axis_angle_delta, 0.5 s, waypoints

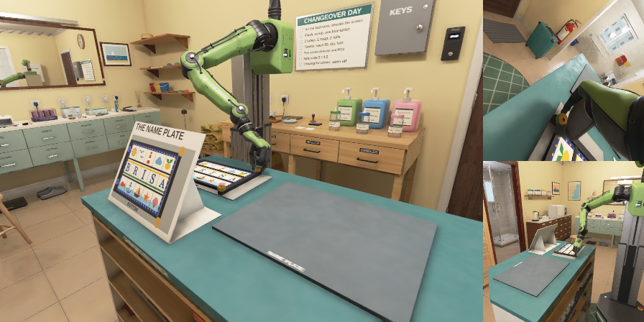R 294 -444 36, 4 -26 -96, 99 17 0, 11, tips 15 28 124, 15 65 125, 7 44 72, -10 41 64. Base. Camera 870 -1152 367, -65 69 -32, 74 67 -3

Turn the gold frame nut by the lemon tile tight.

position: 0.2 -0.2 0.1; rotation: 0.08 -0.02 -1.00 43.7; gripper: 0.0; thumb: 0.1 1.3 -0.3; index: 0.2 -1.2 -0.3; middle: 0.0 0.0 -0.6; ring: 0.0 0.1 -0.6
base: 0.0 0.0 0.0
